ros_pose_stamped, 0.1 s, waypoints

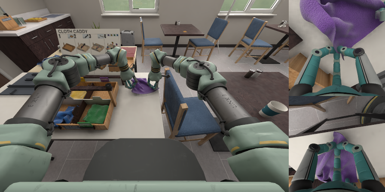R 651 -72 23, 0 0 -100, -78 63 0, 0, tips 0 -10 144, 5 5 143, -5 5 143. L 633 92 48, 0 -20 -98, 1 -98 20, 0, tips 0 9 144, 5 -5 143, -6 -4 143. Base. Head 0 48. Camera 107 1 534, 66 0 -75, 0 -100 0
right_pose: {position: {x: 0.6506, y: -0.0719, z: 0.0230}, orientation: {x: -0.429, y: 0.903, z: 0.000, w: 0.000}}
right_gripper: {position: 0.0003}
right_thumb: {thumb_x: 0.0000, thumb_y: -0.0101, thumb_z: 0.1440}
right_index: {index_x: 0.0052, index_y: 0.0050, index_z: 0.1428}
right_middle: {middle_x: -0.0051, middle_y: 0.0049, middle_z: 0.1431}
left_pose: {position: {x: 0.6327, y: 0.0915, z: 0.0477}, orientation: {x: 0.995, y: 0.003, z: -0.002, w: 0.102}}
left_gripper: {position: 0.0000}
left_thumb: {thumb_x: 0.0000, thumb_y: 0.0091, thumb_z: 0.1441}
left_index: {index_x: 0.0046, index_y: -0.0046, index_z: 0.1425}
left_middle: {middle_x: -0.0063, middle_y: -0.0040, middle_z: 0.1432}
base: {forward: 0.0000, left: 0.0000, turn_left: 0.000}
head: {pan: 0.000, tilt: 0.837}

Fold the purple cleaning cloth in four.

right_pose: {position: {x: 0.6481, y: -0.0738, z: 0.0320}, orientation: {x: -0.411, y: 0.912, z: 0.000, w: 0.000}}
right_gripper: {position: 0.0074}
right_thumb: {thumb_x: 0.0000, thumb_y: 0.0050, thumb_z: 0.1356}
right_index: {index_x: -0.0127, index_y: -0.0070, index_z: 0.1286}
right_middle: {middle_x: 0.0123, middle_y: -0.0072, middle_z: 0.1292}
left_pose: {position: {x: 0.6311, y: 0.0908, z: 0.0556}, orientation: {x: 0.995, y: 0.004, z: 0.001, w: 0.104}}
left_gripper: {position: 0.0065}
left_thumb: {thumb_x: 0.0000, thumb_y: -0.0059, thumb_z: 0.1347}
left_index: {index_x: -0.0124, index_y: 0.0073, index_z: 0.1291}
left_middle: {middle_x: 0.0126, middle_y: 0.0070, middle_z: 0.1291}
base: {forward: -0.0001, left: -0.0008, turn_left: 0.000}
head: {pan: -0.016, tilt: 0.839}
